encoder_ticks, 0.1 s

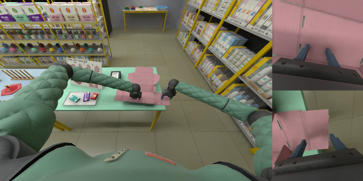R joints 49 48 -73 103 62 -79 46, 693 -241 35, 0 5 -100, 12 -99 -5, 80. L joints 74 32 -112 106 53 -64 86, 674 65 16, 21 0 -98, -2 -100 0, 56. Torso joints 819. Base. Head 6 50. Camera 138 7 794, 63 7 -77, 10 -99 0
2600,2600,1214,3224,2754,1151,2569,80,2894,2416,768,3255,2650,1322,3029,56,819,0,0,2048,2115,2616

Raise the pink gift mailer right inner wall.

2583,2609,1232,3218,2756,1164,2635,80,2887,2413,765,3246,2644,1331,3025,56,818,0,0,2048,2115,2616
